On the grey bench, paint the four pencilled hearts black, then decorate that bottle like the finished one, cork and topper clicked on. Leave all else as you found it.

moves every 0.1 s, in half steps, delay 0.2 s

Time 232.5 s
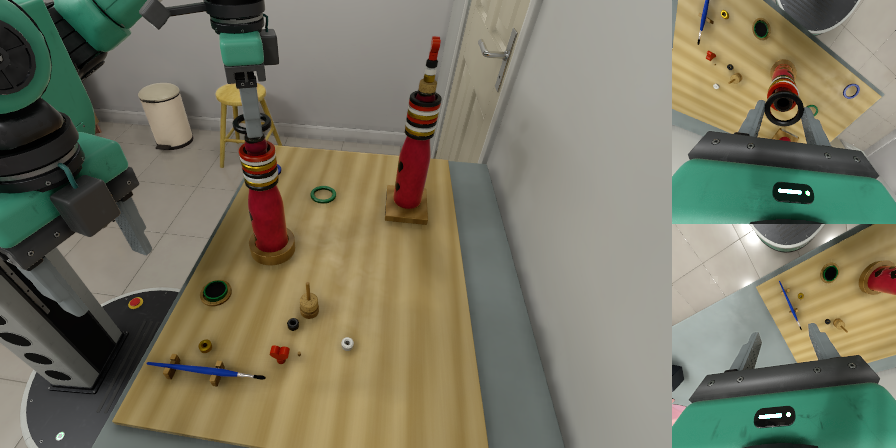C543 R446572308500600500538500592070e397524230 L473565374500600500477500597054e453507465

R548536534e553492530 L499530502
R563550544499502498492e568494540 L499518502
R571556550e577500548 L499506502
R574558551500502500493e580506551 L497500503500500500516
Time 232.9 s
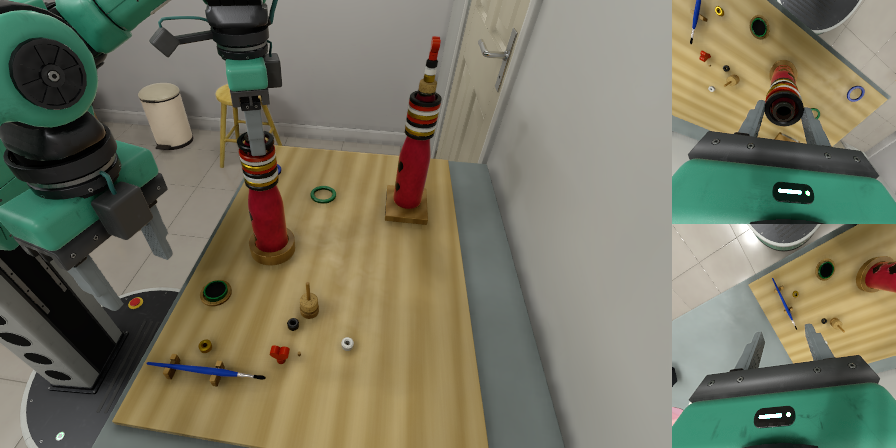C543 R452577312500600500538500592060e404523234 L473572374500600500477500597054e454509465

R574558551e579512554
R574560551499502498492e575516557
R574560551e572522558
R574558551501502498493e568526559 L499496502
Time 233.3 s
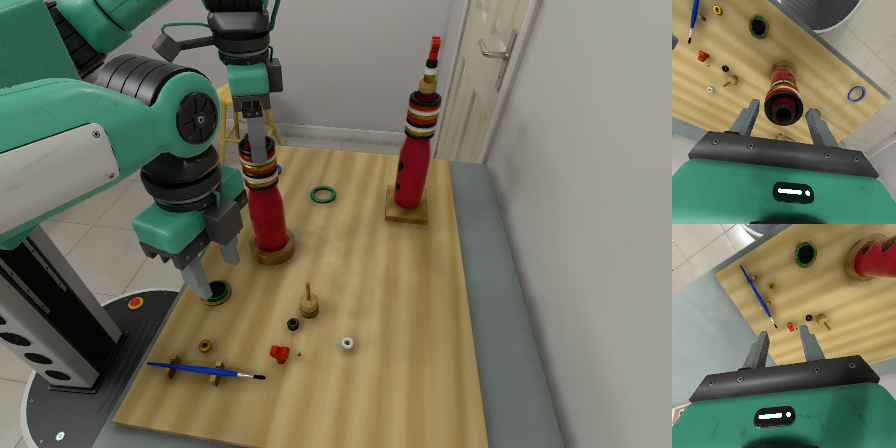C543 R470591324499600500540501592038e424524247 L473573374500600500477500597070e455509465

R574558551e567530563 L498482501
R568554546501500498497e557530558 L499466502
R553544538 L497460511
R537530526499502498500 L495464525
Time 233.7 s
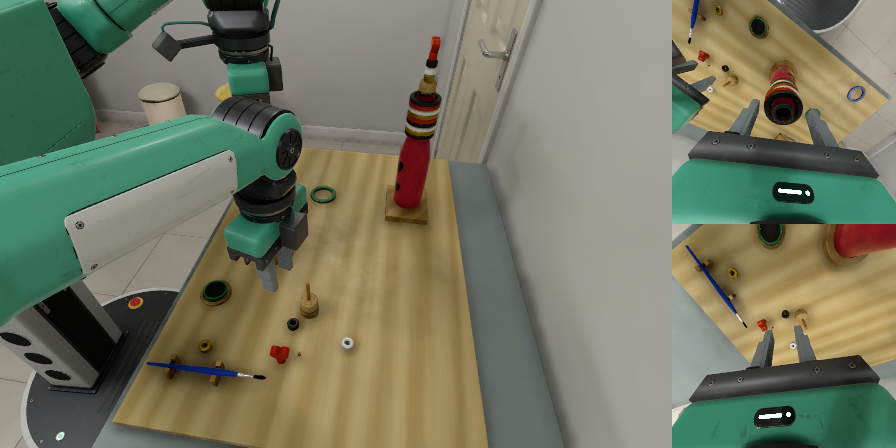C543 R486604334499600500541500591027e437530260 L473571375500600500477500597070e454508466

R519514515 L493470548
L492478571e475498564
L491488588e469504578
L489494597e467514585
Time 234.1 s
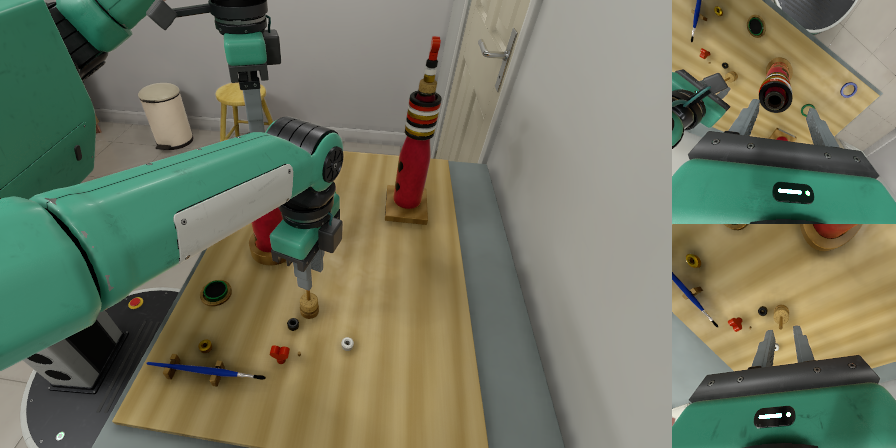C543 R493610339500600500541500591027e441532265 L473564382500600500477500597070e450506475

L491502601e466524588
L491508601e461528587
L490510599e458530583
L490512599e455534580
